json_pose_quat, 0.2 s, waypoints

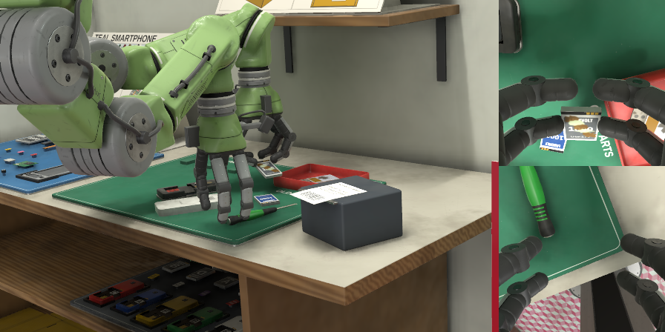R 380 -88 873, 0 0 -100, -41 -91 0, 64, tips 18 -40 146, 18 40 146, -18 40 146, -18 -40 147. L 603 47 874, -2 -1 -100, 95 -32 -2, 10, tips 18 15 127, 18 -11 126, -18 -22 130, -18 21 130. Base. Camera -476 -1014 1245, 68 69 -24, 70 -71 -7
{"right": {"position": [0.380, -0.088, 0.873], "rotation": [0.000, 0.977, -0.212, -0.001], "gripper": 0.064, "thumb": [0.018, -0.040, 0.146], "index": [0.018, 0.040, 0.146], "middle": [-0.018, 0.040, 0.146], "ring": [-0.018, -0.040, 0.147]}, "left": {"position": [0.603, 0.047, 0.874], "rotation": [0.003, -0.812, -0.584, 0.009], "gripper": 0.010, "thumb": [0.018, 0.015, 0.127], "index": [0.018, -0.011, 0.126], "middle": [-0.018, -0.022, 0.130], "ring": [-0.018, 0.021, 0.130]}, "base": [0.000, 0.000, 0.000]}

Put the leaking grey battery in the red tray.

{"right": {"rotation": [-0.002, 0.977, -0.211, 0.005], "gripper": 0.065, "ring": [-0.018, -0.040, 0.146]}, "left": {"position": [0.634, 0.011, 0.872], "rotation": [-0.003, -0.603, -0.798, 0.009], "index": [0.018, -0.010, 0.125], "middle": [-0.018, -0.009, 0.123], "ring": [-0.018, 0.009, 0.124]}, "base": [0.000, 0.001, 0.000]}
